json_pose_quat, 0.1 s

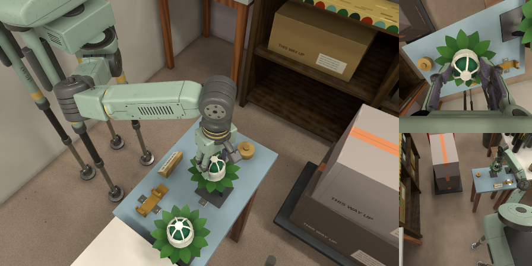R 772 -149 998, 0 -1 -100, -40 -92 1, 59. Base. Camera 960 -496 1669, -33 49 -81, 84 54 -1
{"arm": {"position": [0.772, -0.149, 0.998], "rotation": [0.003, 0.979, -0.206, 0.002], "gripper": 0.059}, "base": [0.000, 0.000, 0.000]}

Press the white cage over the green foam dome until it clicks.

{"arm": {"position": [0.772, -0.150, 1.000], "rotation": [0.002, 0.979, -0.206, 0.000], "gripper": 0.053}}
